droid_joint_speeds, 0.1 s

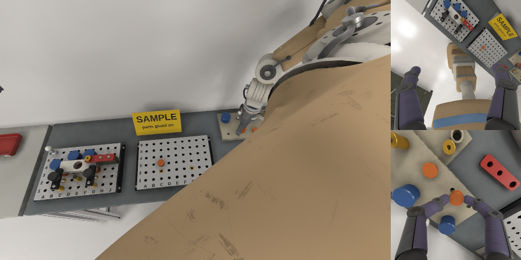R joints 48 80 -107 108 -34 -22 15, 162 -474 60, 0 0 -100, -4 100 0, 23, tips 0 -19 146, 0 20 146. L joints 147 -9 -136 75 -49 68 -94, 402 76 527, 0 0 -100, 0 -100 0, 126, tips 0 75 146, 0 -74 147. Torso joints 671. Base. Head -49 60. Camera 58 -54 723, 33 -37 -87, -75 -66 0

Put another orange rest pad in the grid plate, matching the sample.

[0.17, -0.47, 0.21, 0.45, -0.70, -0.48, 0.91, 0.94, 0.000, 0.000, 0.000, 0.000, 0.000, 0.000, -0.01, -0.01, -0.01, -0.02, 0.00, 0.01, 0.00, 0.00, 0.000, 0.000, 0.000, 0.000, 0.000, 0.000, 0.000, 0.000, 0.000, 0.00, 0.00, 0.00]
